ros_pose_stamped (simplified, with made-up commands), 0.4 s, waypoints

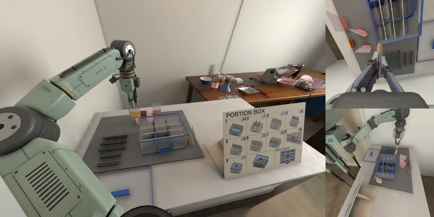R 728 -42 225, 1 1 -100, -92 39 -1, 2. Base. Camera 238 -30 541, 75 -27 -60, -34 -94 0
pose: {position: {x: 0.7277, y: -0.0422, z: 0.2254}, orientation: {x: -0.553, y: 0.833, z: 0.001, w: 0.008}}
gripper: {position: 0.0019}
base: {forward: 0.0000, left: 0.0000, turn_left: 0.000}

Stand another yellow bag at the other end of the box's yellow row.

pose: {position: {x: 0.6191, y: -0.0838, z: 0.2213}, orientation: {x: -0.647, y: 0.762, z: 0.002, w: 0.003}}
gripper: {position: 0.0020}
base: {forward: -0.0001, left: -0.0001, turn_left: 0.000}
